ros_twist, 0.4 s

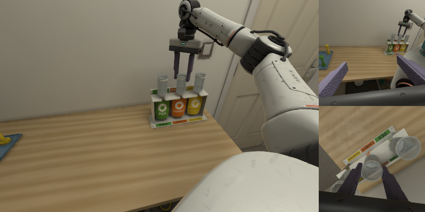R 484 -536 1116, 0 0 -100, 96 27 0, 50. L 149 273 1325, 68 -65 -34, -61 -76 25, 128. Base. Head -43 36. Camera 134 -60 1368, 59 -55 -59, -68 -73 0

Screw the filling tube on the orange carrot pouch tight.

right_twist: {linear: {x: -0.001, y: -0.001, z: -0.001}, angular: {x: 0.00, y: 0.01, z: -2.02}}
right_gripper: {position: 0.046}
left_twist: {linear: {x: 0.000, y: 0.000, z: 0.000}, angular: {x: 0.00, y: 0.00, z: 0.00}}
left_gripper: {position: 0.128}
cmd_vel: {linear: {x: 0.000, y: 0.000}, angular: {z: 0.000}}
head: {pan: 0.00, tilt: 0.00}
